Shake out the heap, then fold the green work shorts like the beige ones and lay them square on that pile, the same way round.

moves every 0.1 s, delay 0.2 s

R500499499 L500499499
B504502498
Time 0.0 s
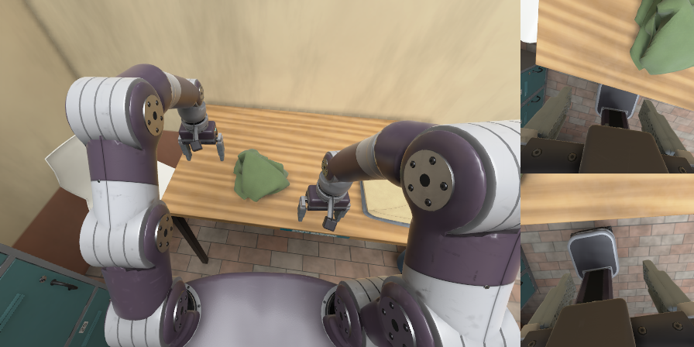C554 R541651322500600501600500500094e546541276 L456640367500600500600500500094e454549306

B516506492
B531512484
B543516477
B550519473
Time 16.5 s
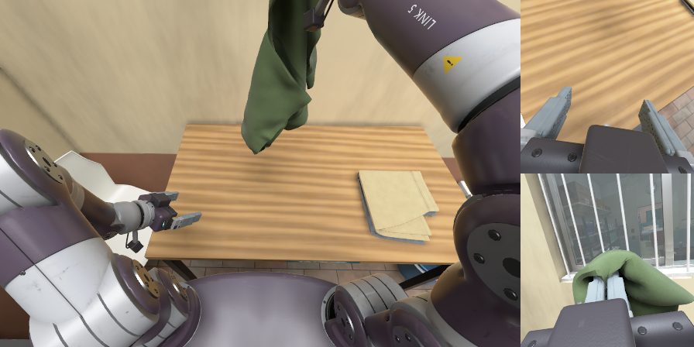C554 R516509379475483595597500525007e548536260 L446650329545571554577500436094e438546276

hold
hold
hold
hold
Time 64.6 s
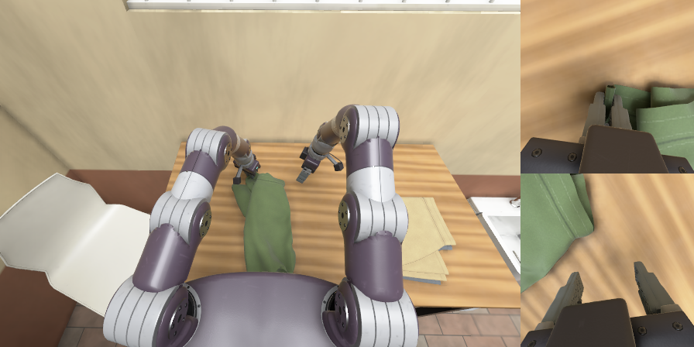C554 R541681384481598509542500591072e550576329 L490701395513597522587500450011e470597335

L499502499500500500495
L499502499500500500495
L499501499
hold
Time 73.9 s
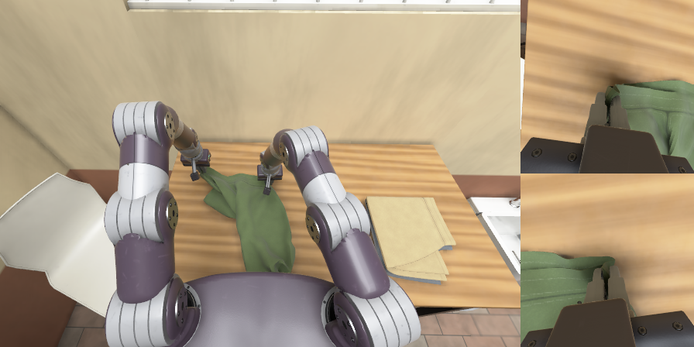C554 R507701387499597526600500505009e522591331 L443681387500597526600500500008e446573327

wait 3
R504491497501500500500 L502493497501500500500
R507480495502501500500 L503486496502500500500
R510466494503501500500 L505478494503500500500
R513457492504502500500 L506474492504500500500
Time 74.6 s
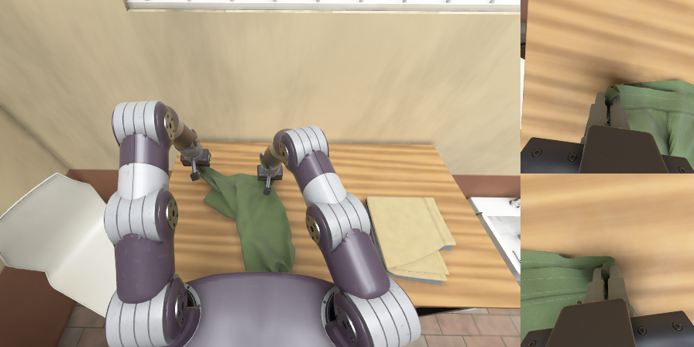C554 R508699386499596527600500505009e523587329 L443680386500596527600500500008e447571325

R514453492504502500500 L506472492505500500500
R515452492504502500500 L506471492505500500500
R515452493504502500500 L506471493504500500500
R514451493505502500500 L506469493504500500500
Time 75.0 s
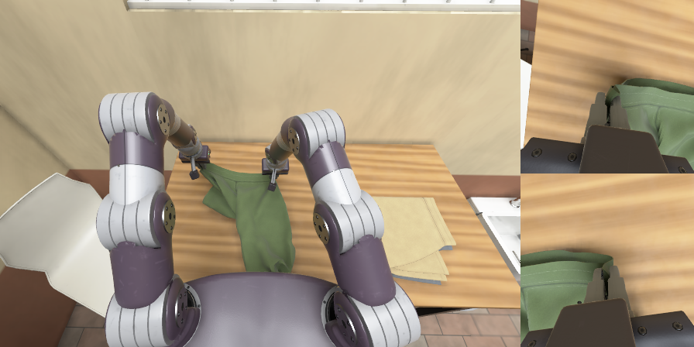C554 R513682384499594533600500503009e527571323 L445669384500594533600500500008e448561319

R514451493506502500500 L507465493506500500500
R514450494507501499500 L508461493507500500500
R514450494508500499500 L509458494508500500500
R514450495508500500500 L509456495508500500500
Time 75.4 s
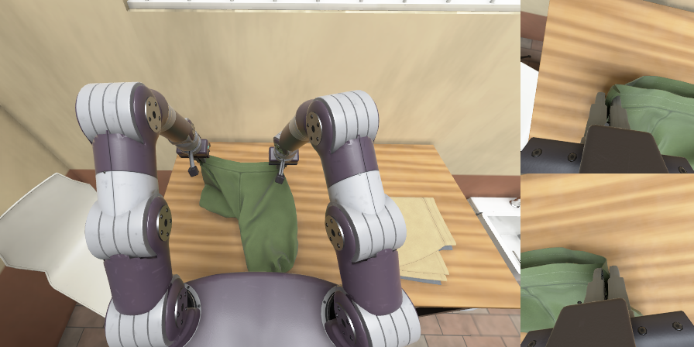C554 R520659381500591542600500501009e533556311 L448654381500591542600500500008e450551309

R514450495508500500500 L509454495508500500500
R513451495508501500500 L509454495508500500500
R513450495509501499500 L509454495509500500500
R513449495509500499500 L508455495509500500500
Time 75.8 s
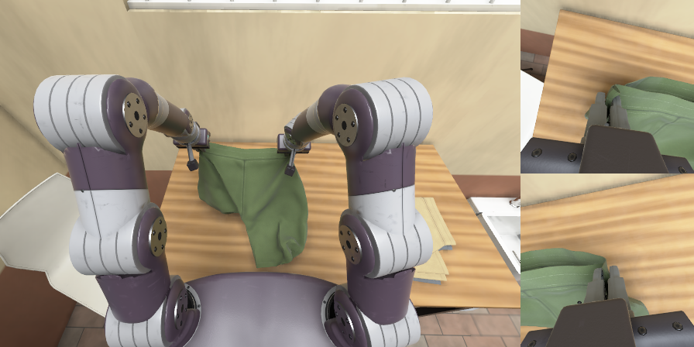C554 R525641380499586551600500501009e538544298 L451638380500586551600500501008e452542295

R513450495509500500500 L508455495508500500500
R513450496508500500500 L509454496508500500500
R512450497508500500500 L509453498509500500500
R511449500509500500500 L508452500509500500500
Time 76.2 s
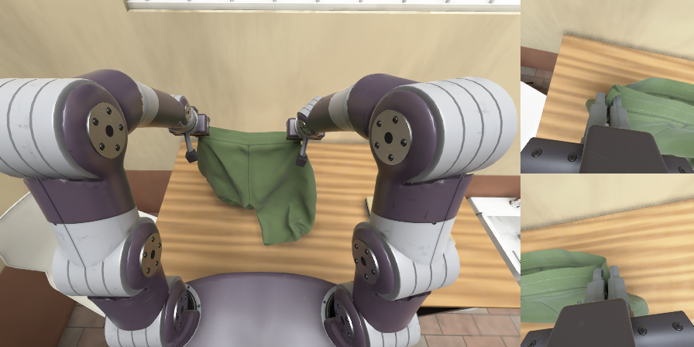C554 R530621378499579562600500500009e543537283 L455619378500579562600500501008e454537282

R510449503510500499500 L507451502510500500500
R509448506510500499500 L506449505510500500500
R509448507510500500500 L506448507510500500500
R509449507510500500500 L506449507510500500500
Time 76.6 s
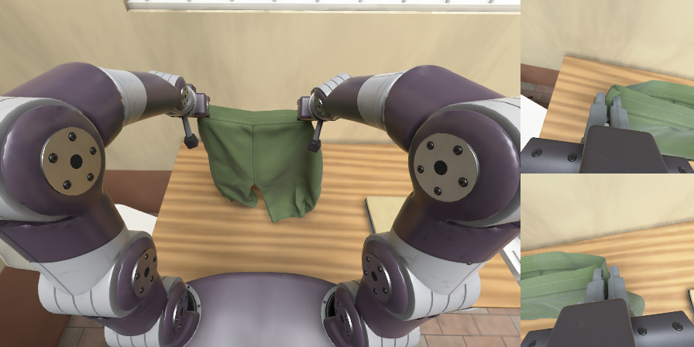C554 R534600379499570572600500501009e545534273 L458599379500570572600500501008e454534272

R508449506510501500500 L506449506510500500500
R508451506510501500500 L505451506510500500500
R507458505508500499500 L504458505508500500500
R505468503506500499500 L503468503507500501500
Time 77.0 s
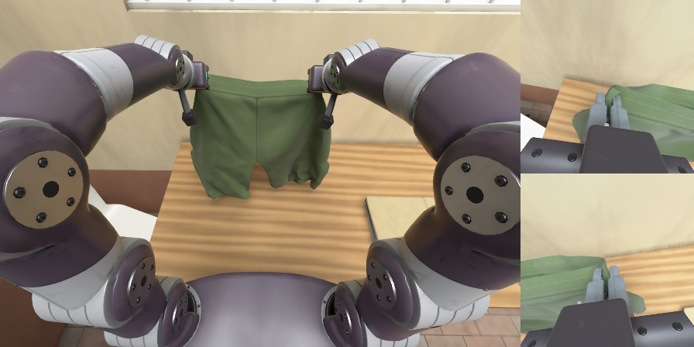C554 R537579382499559580600501500009e546533267 L460578382500559580600500500008e454533267

R503482501 L501483501
R502493500502500500500 L499493500
hold
L499500499500500500500
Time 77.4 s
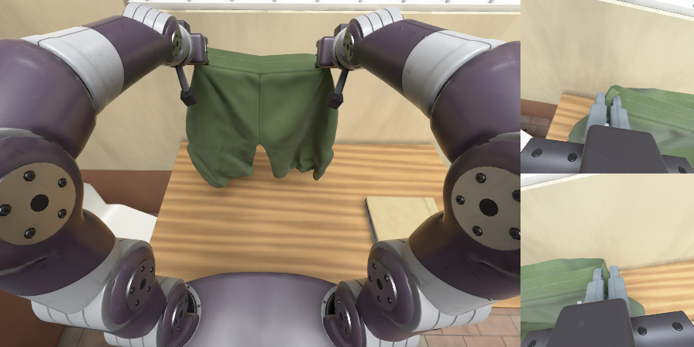C554 R539568384499553585600500501009e547533266 L462567383500553585600500500008e454533266

hold
hold
hold
hold
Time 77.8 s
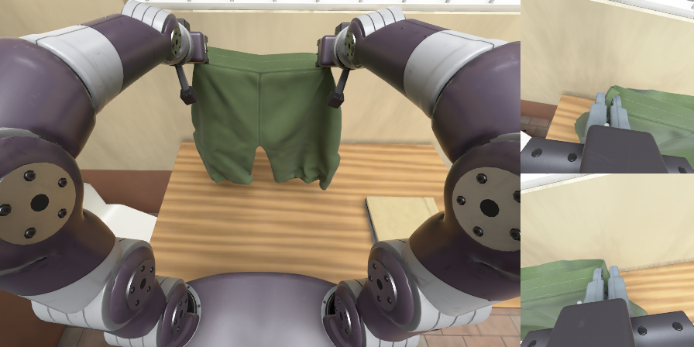C554 R539568384499553585600500501009e547533266 L462567383500553585600500500008e454533266

hold
hold
hold
hold
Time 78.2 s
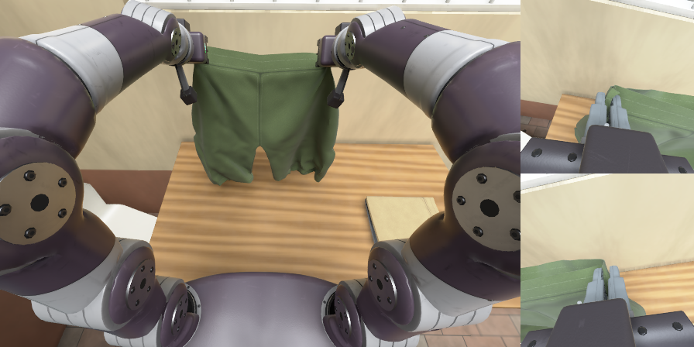C554 R539568384499553585600500501009e547533266 L462567383500553585600500500008e454533266

hold
hold
hold
hold
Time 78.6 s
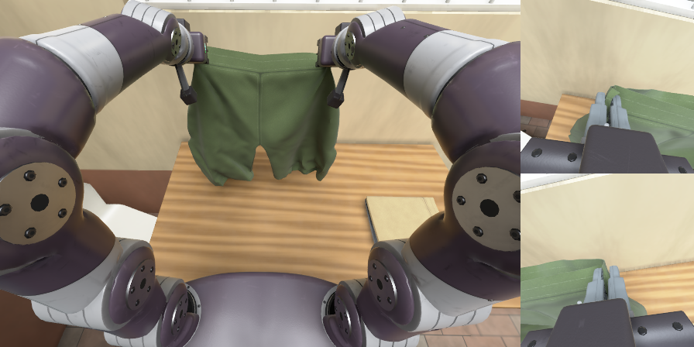C554 R539568384499553585600500501009e547533266 L462567383500553585600500500008e454533266

hold
hold
hold
hold
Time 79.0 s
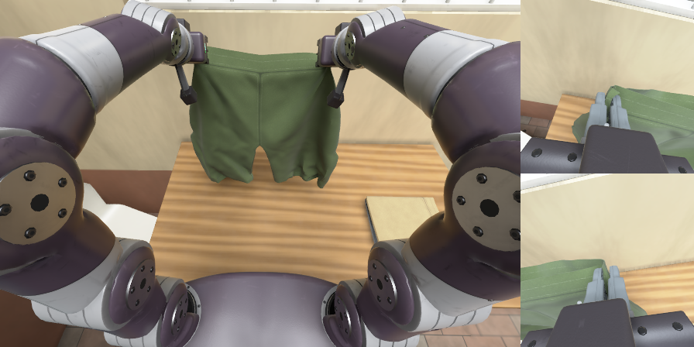C554 R539568384499553585600500501009e547533266 L462567383500553585600500500008e454533266

hold
hold
hold
hold
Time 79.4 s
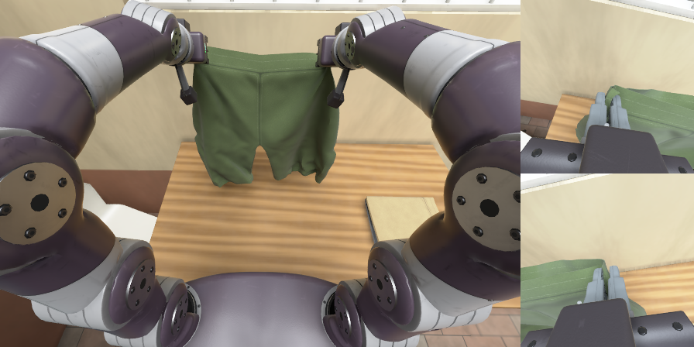C554 R539568384499553585600500501009e547533266 L462567383500553585600500500008e454533266

hold
hold
hold
hold
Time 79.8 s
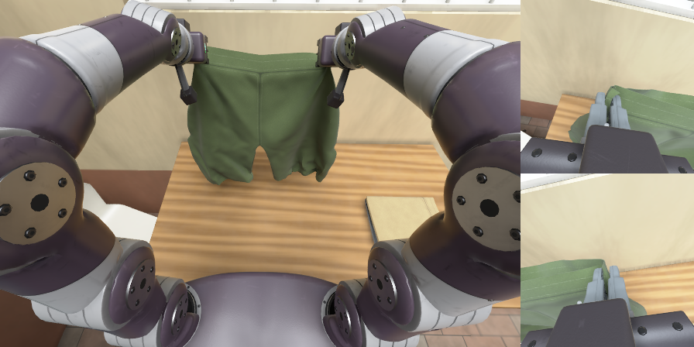C554 R539568384499553585600500501009e547533266 L462567383500553585600500500008e454533266

hold
hold
hold
hold
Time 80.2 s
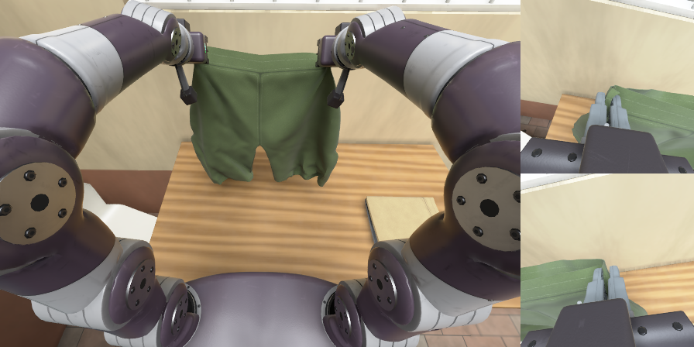C554 R539568384499553585600500501009e547533266 L462567383500553585600500500008e454533266

hold
hold
hold
hold
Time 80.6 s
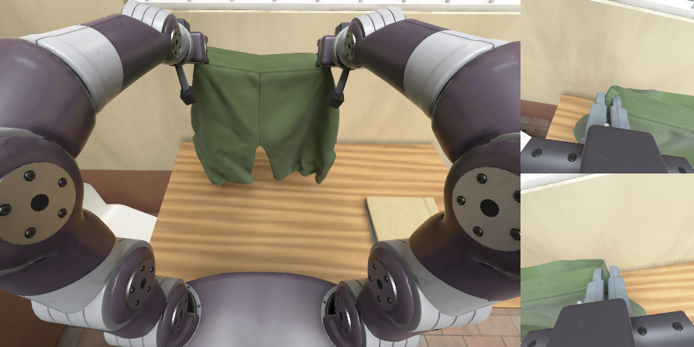C554 R539568384499553585600500501009e547533266 L462567383500553585600500500008e454533266

hold
hold
hold
hold
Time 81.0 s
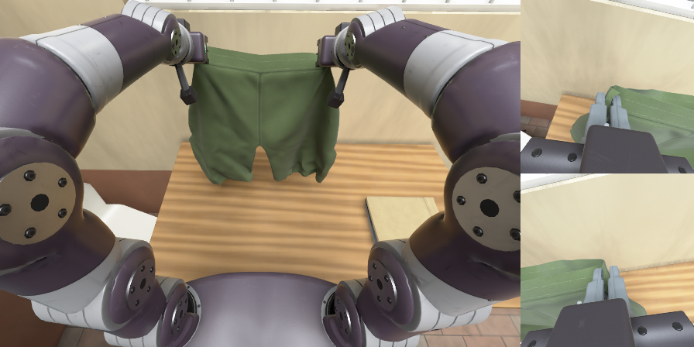C554 R539568384499553585600500501009e547533266 L462567383500553585600500500008e454533266

hold
hold
hold
hold
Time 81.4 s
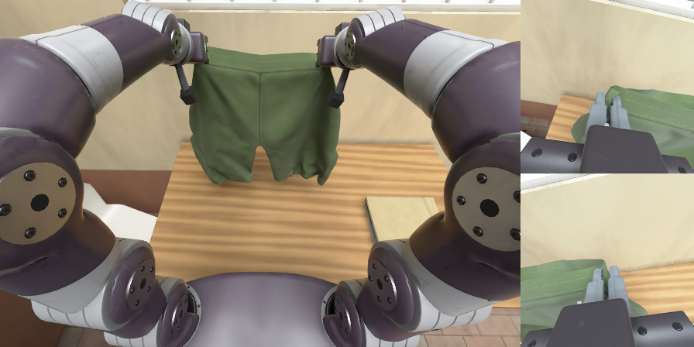C554 R539568384499553585600500501009e547533266 L462567383500553585600500500008e454533266

hold
hold
hold
hold
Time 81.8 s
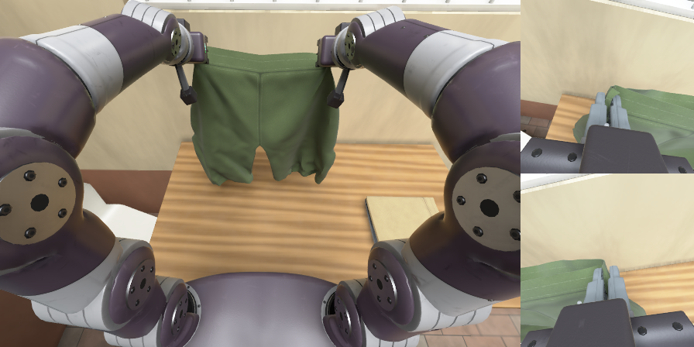C554 R539568384499553585600500501009e547533266 L462567383500553585600500500008e454533266

hold
hold
hold
hold
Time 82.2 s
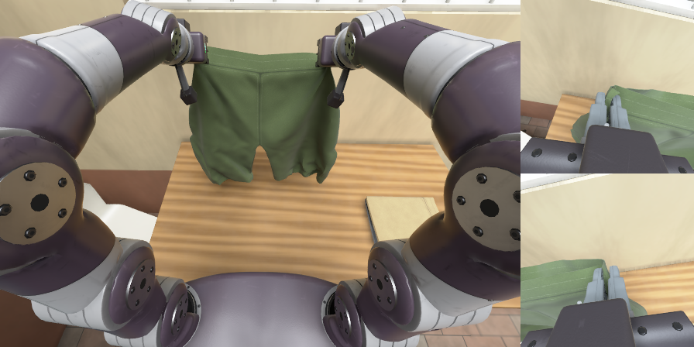C554 R539568384499553585600500501009e547533266 L462567383500553585600500500008e454533266

R499466513 L500466514
R498443521 L501443522
R498483497 L501483497
R499544463 L500544463
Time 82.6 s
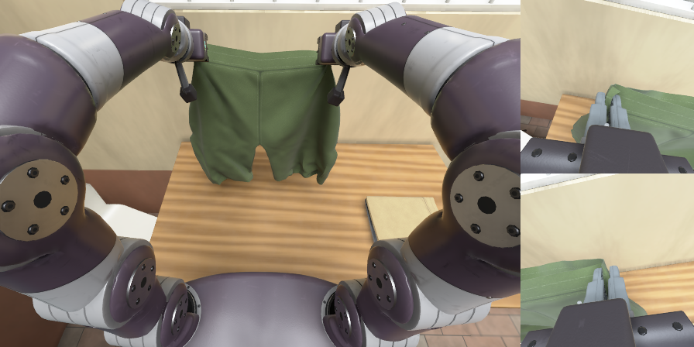C554 R539559387499553585600500501009e546534272 L462558387500553585600500500008e455534273

R499556452 L500556452
R500505488 L500504489
R500457538 L500457538
R500437567 L500438567
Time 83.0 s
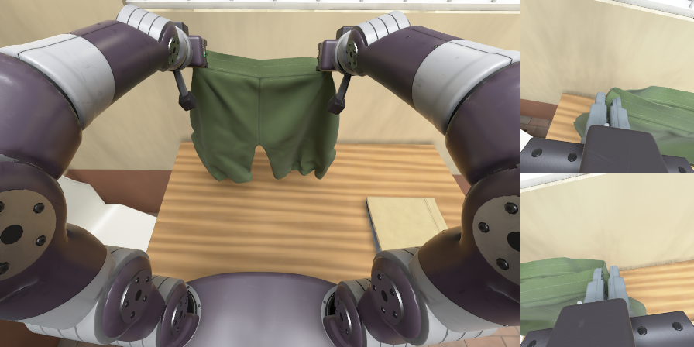C553 R538570377499552586600500501009e547533261 L462569376500552586600500500008e453533262

R500469541 L500470541
R500519487 L499519487
R500550443 L499549442
R500552431 L500551431
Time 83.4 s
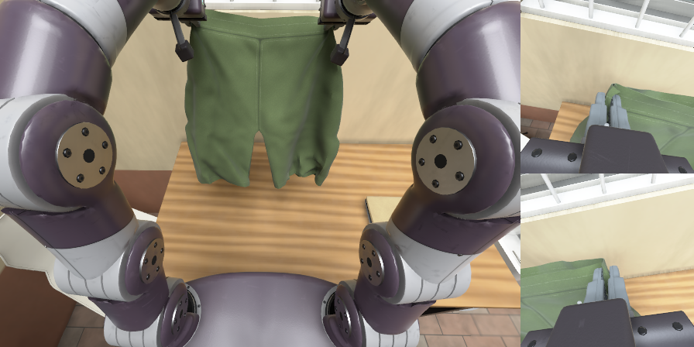C554 R538555391500554584600500500009e546534268 L462554391500554584600500500008e455534268

R500515477 L500515478
R500470536 L500470536
R500443570 L500443569
R500457553 L500457553
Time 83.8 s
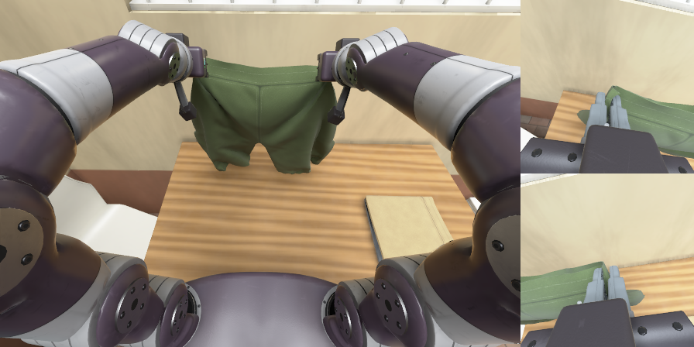C553 R538562383499552585600500501009e547533269 L462561383500553585600500500008e454533269

R500500498 L499501499
R501539450 L499540450
R500557427 L499557427
R500527464 L500526464
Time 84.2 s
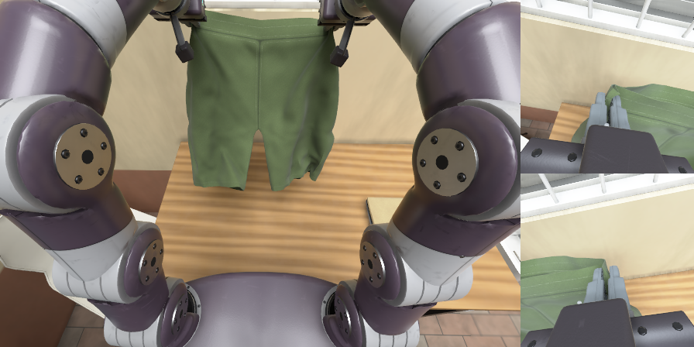C554 R538562384500552585600500500009e547533263 L462561384500552585600500500008e454533263

R500476527 L500476527
R500450562 L500450562
R500481539 L500481539
R501513498 L500513498
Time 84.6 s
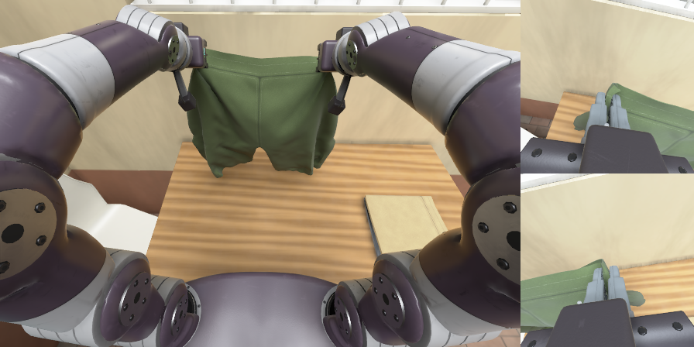C553 R538560385499553585600500501009e546534274 L462559385500553585600500500008e454534274

R500513477 L500513476
R500501480
hold
hold
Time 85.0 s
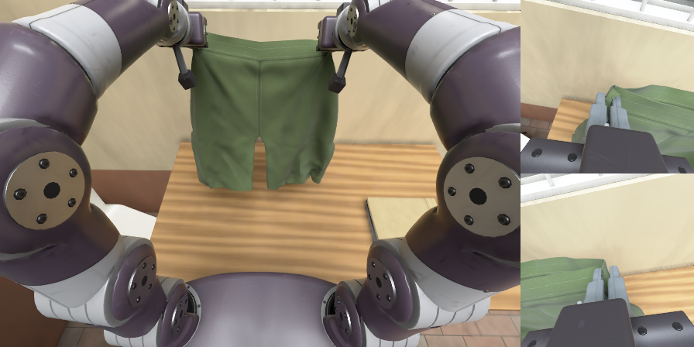C554 R538561385499552585600500501009e547533267 L462560385500552585600500500008e454533268

hold
hold
hold
hold
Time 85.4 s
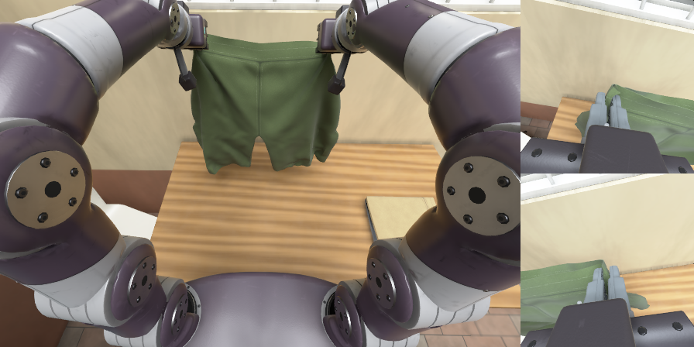C554 R538562386499553585600500501009e546534267 L462562386500553585600500500008e454534268

L500498497
L500499498
L500498497
hold
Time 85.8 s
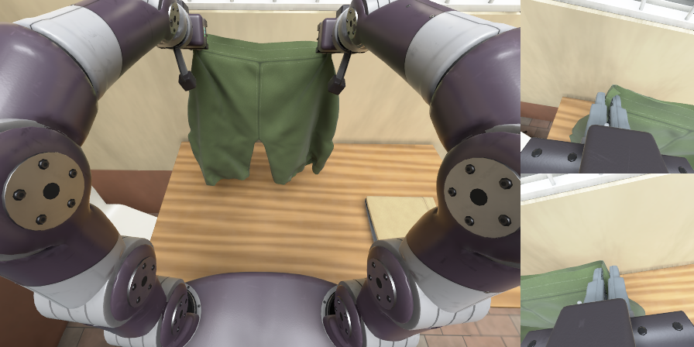C554 R538562386499553585600500501009e546534269 L462561386500553585600500500008e454534269

hold
hold
hold
hold
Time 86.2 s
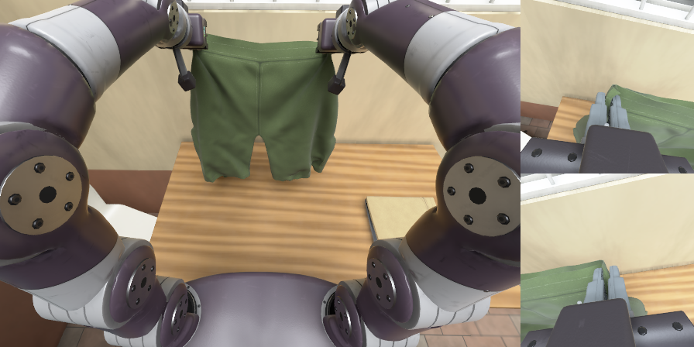C554 R538562386499553585600500501009e546534268 L462561385500553585600500500008e454533268

hold
hold
hold
hold
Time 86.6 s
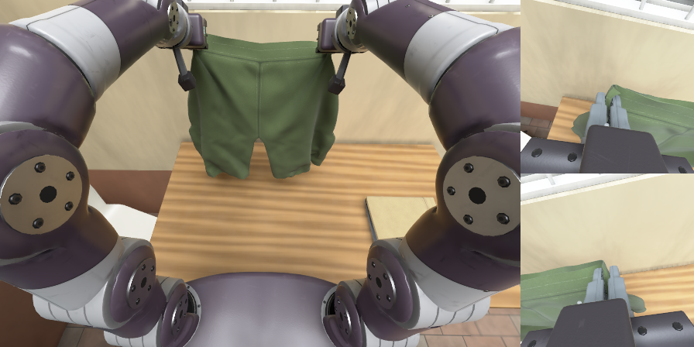C554 R538562386499553585600500501009e546534268 L462561385500553585600500500008e454534268

hold
hold
hold
hold
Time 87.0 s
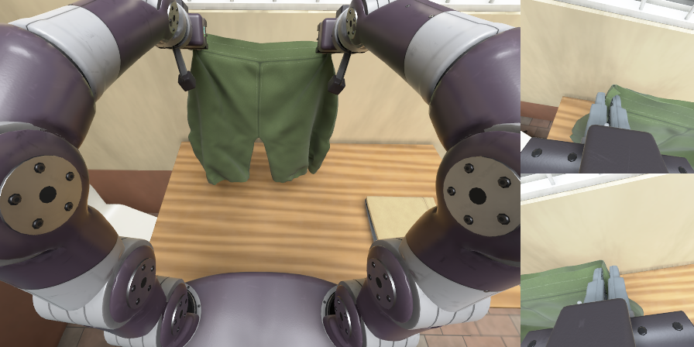C554 R538562386499553585600500501009e546534268 L462561385500553585600500500008e454534268

hold
hold
hold
hold
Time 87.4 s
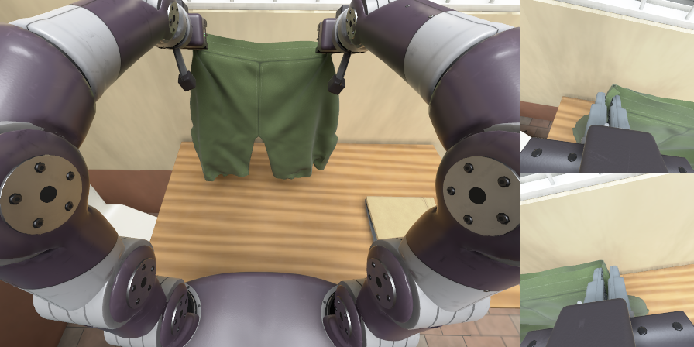C554 R538562386499553585600500501009e546534268 L462561385500553585600500500008e454534268

hold
hold
hold
hold
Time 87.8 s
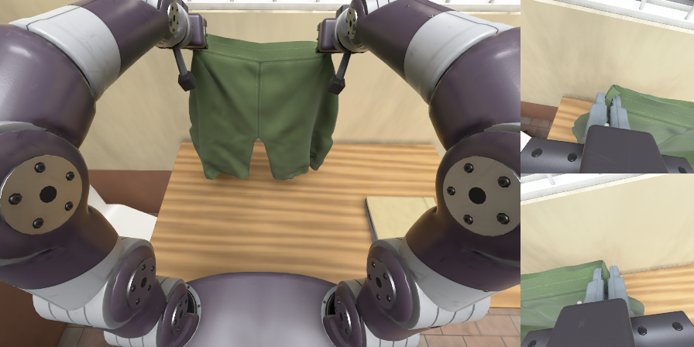C554 R538562386499553585600500501009e546534268 L462561385500553585600500500008e454534268

hold
hold
hold
hold
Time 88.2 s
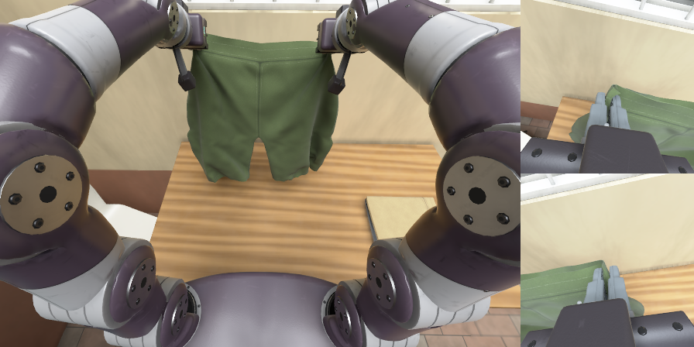C554 R538562386499553585600500501009e546534268 L462561385500553585600500500008e454534268

hold
hold
hold
hold
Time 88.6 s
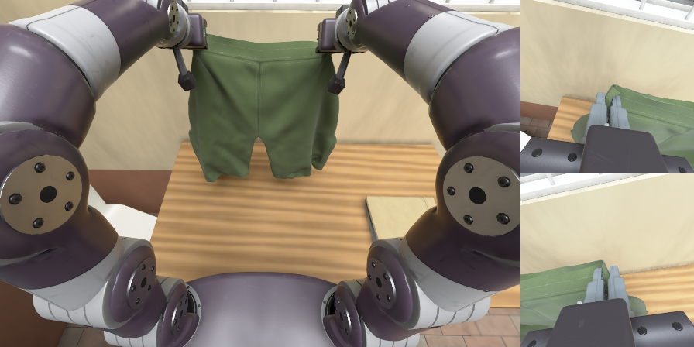C554 R538562386499553585600500501009e546534268 L462561385500553585600500500008e454534268

hold
hold
hold
hold
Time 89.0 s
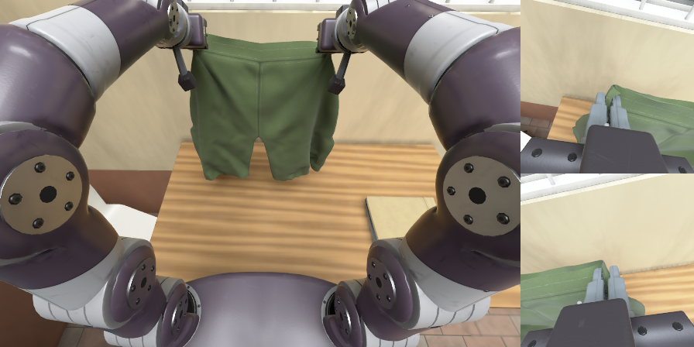C554 R538562386499553585600500501009e546534268 L462561385500553585600500500008e454534268

hold
hold
hold
hold
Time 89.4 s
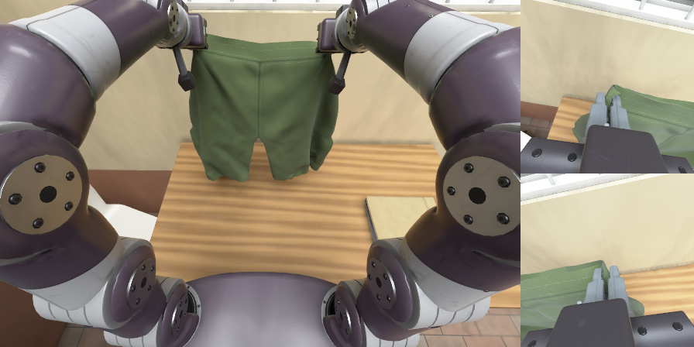C554 R538562386499553585600500501009e546534268 L462561385500553585600500500008e454534268

hold
hold
hold
hold
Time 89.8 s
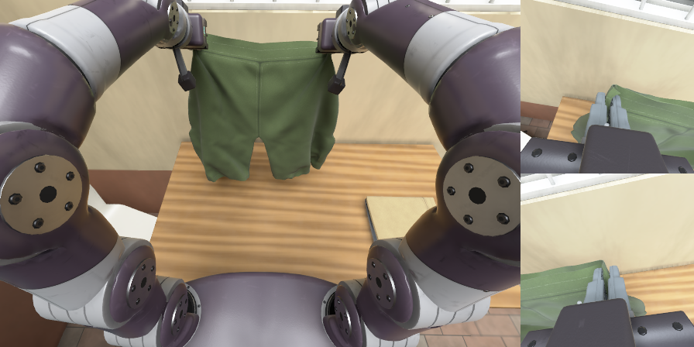C554 R538562386499553585600500501009e546534268 L462561385500553585600500500008e454534268

hold
hold
hold
hold
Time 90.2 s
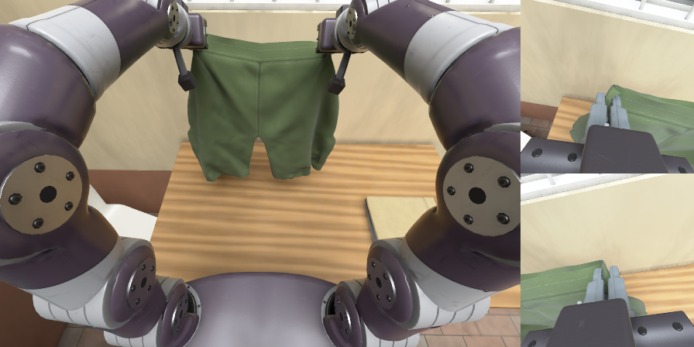C554 R538562386499553585600500501009e546534268 L462561385500553585600500500008e454534268

hold
hold
hold
hold
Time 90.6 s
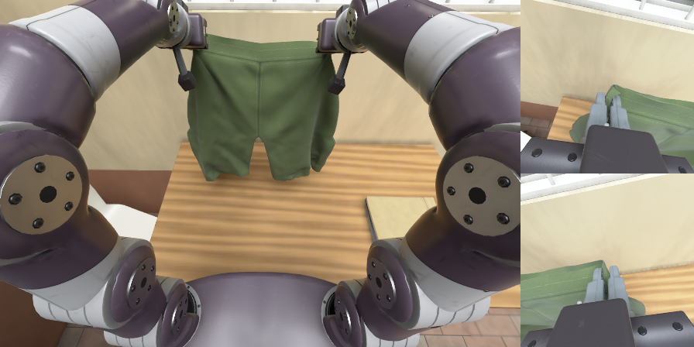C554 R538562386499553585600500501009e546534268 L462561385500553585600500500008e454534268

hold
hold
hold
hold
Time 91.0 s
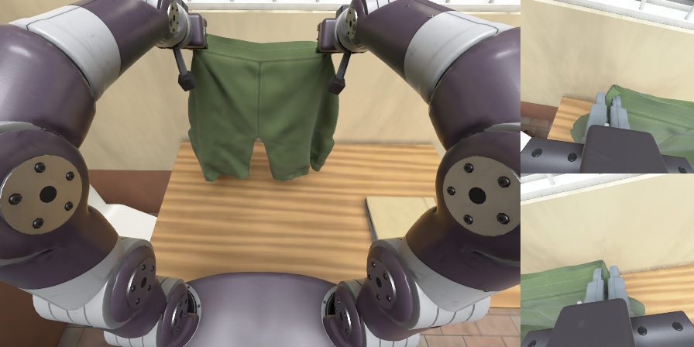C554 R538562386499553585600500501009e546534268 L462561385500553585600500500008e454534268

hold
hold
hold
hold
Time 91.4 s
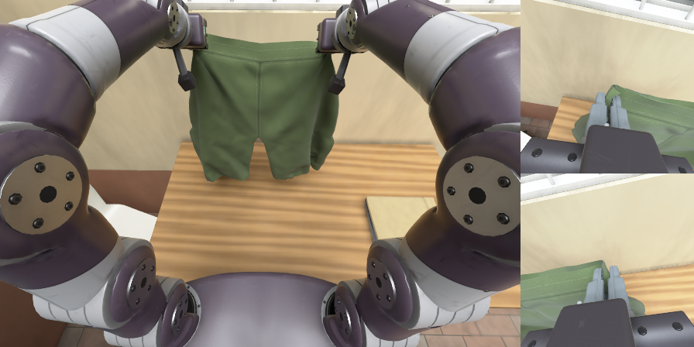C554 R538562386499553585600500501009e546534268 L462561385500553585600500500008e454534268

hold
hold
hold
hold
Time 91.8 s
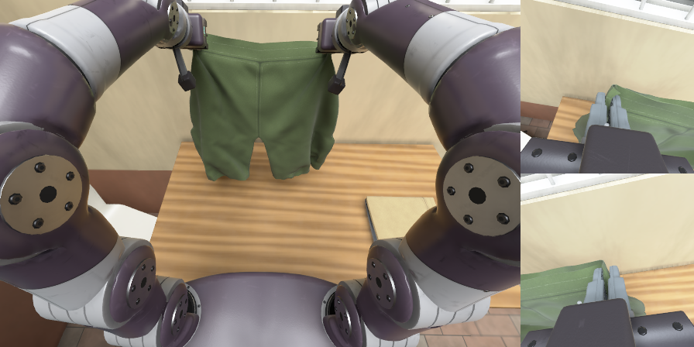C554 R538562386499553585600500501009e546534268 L462561385500553585600500500008e454534268

hold
hold
hold
hold
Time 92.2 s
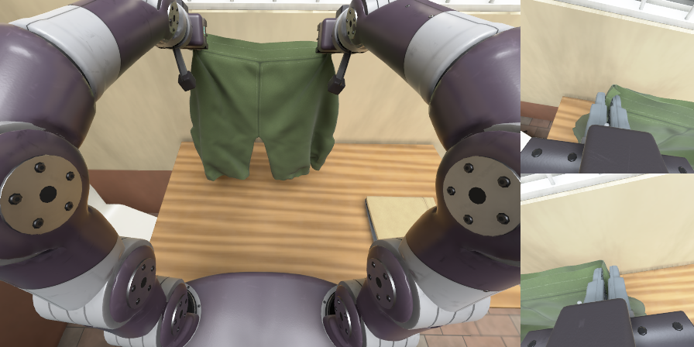C554 R538562386499553585600500501009e546534268 L462561385500553585600500500008e454534268

hold
hold
hold
hold
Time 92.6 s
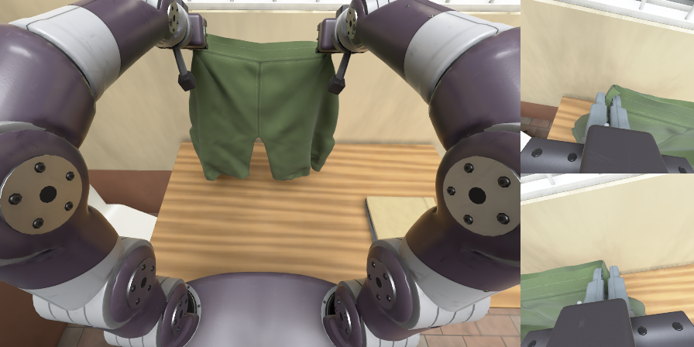C554 R538562386499553585600500501009e546534268 L462561385500553585600500500008e454534268

hold
hold
hold
hold
